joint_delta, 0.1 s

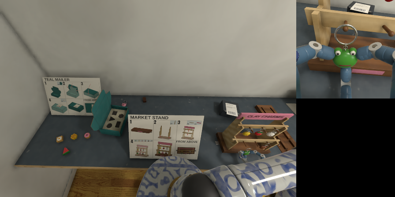R joints 74 73 -20 103 100 95 -58, 295 -399 852, 98 2 -22, -7 -92 -39, 31, tips 0 -26 132, 21 13 132, -18 11 133. Torso joints 583. Base. Head 2 48. Camera 19 154 1605, 67 2 -74, 4 -100 0

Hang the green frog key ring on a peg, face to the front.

R485497511505517481505485t500502499i497498499m503499499 B500500500
